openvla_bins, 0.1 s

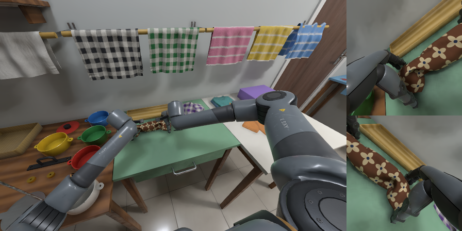R -44 59 740, -2 76 65, -34 -61 71, 92, tips 16 -7 123, 29 101 125, 6 101 124, -13 41 67. L -247 93 696, -1 75 66, 32 63 -71, 92, tips 16 7 124, 29 -101 125, 6 -101 125, -13 -41 67. Base. Head -17 40. Camera 1320, 0 -77 -64

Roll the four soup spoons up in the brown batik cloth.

128 128 128 128 128 128 242 128 128 128 128 127 128 128 127 128 128 128 128 128 128 128 128 128 128 244 128 128 128 128 128 128 128 128 128 128 128 128 128 128 128 128 128
